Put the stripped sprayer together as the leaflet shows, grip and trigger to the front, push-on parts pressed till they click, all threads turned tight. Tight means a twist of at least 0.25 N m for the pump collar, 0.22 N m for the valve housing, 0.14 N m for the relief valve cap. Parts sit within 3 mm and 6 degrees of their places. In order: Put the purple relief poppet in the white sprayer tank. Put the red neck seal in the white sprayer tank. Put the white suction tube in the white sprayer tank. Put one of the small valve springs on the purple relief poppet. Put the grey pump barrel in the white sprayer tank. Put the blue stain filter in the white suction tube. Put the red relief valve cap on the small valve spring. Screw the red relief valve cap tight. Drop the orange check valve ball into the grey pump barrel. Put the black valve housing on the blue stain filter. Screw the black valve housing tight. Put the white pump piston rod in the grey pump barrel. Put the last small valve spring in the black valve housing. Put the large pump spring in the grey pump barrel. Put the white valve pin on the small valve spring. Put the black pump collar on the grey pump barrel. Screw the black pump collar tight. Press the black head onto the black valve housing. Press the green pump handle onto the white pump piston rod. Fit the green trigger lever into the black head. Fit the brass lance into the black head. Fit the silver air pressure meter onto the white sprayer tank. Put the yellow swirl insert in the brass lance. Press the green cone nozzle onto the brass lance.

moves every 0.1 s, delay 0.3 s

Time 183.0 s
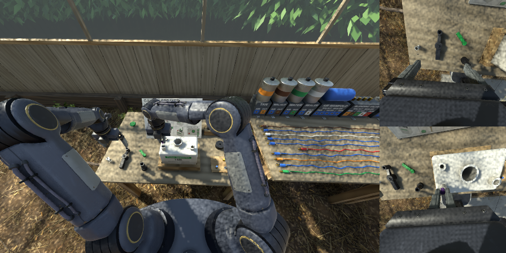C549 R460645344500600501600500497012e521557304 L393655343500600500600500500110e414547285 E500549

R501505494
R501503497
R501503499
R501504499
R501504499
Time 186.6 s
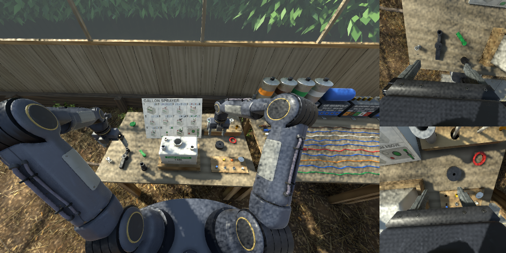C549 R541664371500600500600500497073e564560310 L393655343500600500600500500110e414547285 E500549

R546531516
R544530516
R542530514
R533526511
R521520507
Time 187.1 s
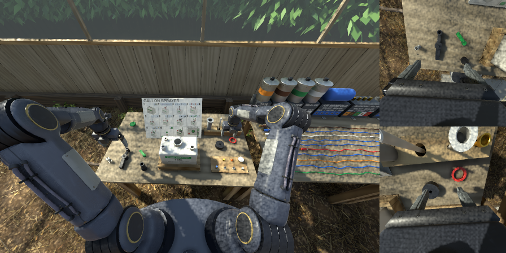C549 R565681380500600500600500497073e574573317 L393655343500600500600500500110e414547285 E500549

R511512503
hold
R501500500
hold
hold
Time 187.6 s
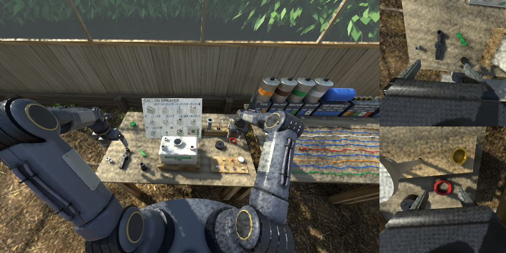C549 R578692384500600500600500497073e580586321 L393655343500600500600500500110e414547285 E500549

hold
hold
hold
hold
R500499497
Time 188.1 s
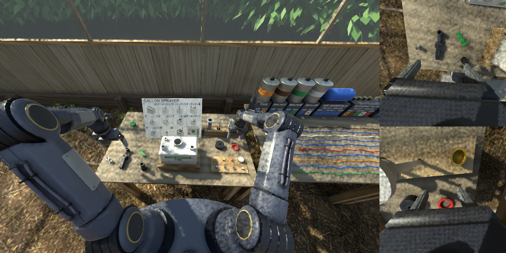C549 R578692384500600500600500497073e580586321 L393655343500600500600500500110e414547285 E500549

R500501488e507497496
R501504478e508492493
R501505473
R501505474
R502507475499500500500
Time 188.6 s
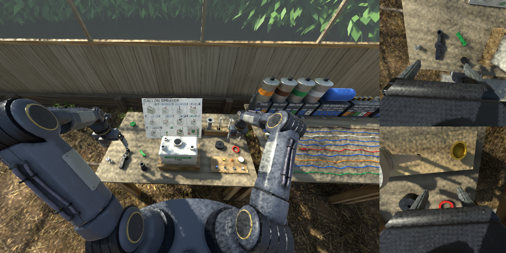C549 R578692381500600500600500497073e581585320 L393655343500600500600500500110e414547285 E500549

R501509478
R500510486
R500510494
R500507498
hold
